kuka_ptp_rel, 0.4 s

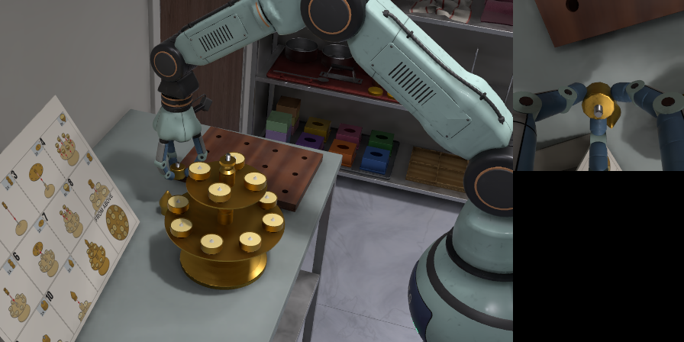R joints 24 42 77 4 54 -142, 532 -245 72, 0 0 -100, -44 90 0, 27, tips 0 -22 146, 19 11 146, -18 10 146. Torso joints 279. Base. Camera 394 942 901, -2 -82 -57, -100 -2 6

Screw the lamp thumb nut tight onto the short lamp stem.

PTP_REL {A1 -2.90, A2 -12.86, A3 8.28, A4 -0.41, A5 4.35, A6 -5.91}
GRIP(11.6)
SET_thumb({thumb_x 0.0, thumb_y 3.3, thumb_z -2.2})
SET_index({index_x -3.9, index_y -2.3, index_z -2.0})
SET_middle({middle_x 3.2, middle_y -1.9, middle_z -2.0})
